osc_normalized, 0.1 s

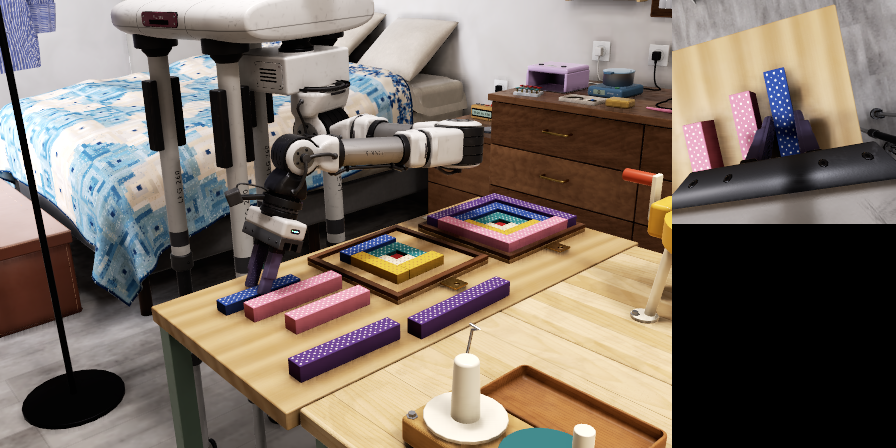R 497 -437 888, -6 -40 -91, -99 16 0, 28. Camera 1337 -1129 1391, -64 68 -35, 74 68 -4

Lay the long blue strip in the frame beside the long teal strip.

[-0.001, 0.006, 0.109, 0.000, 0.000, 0.000, 0.98]
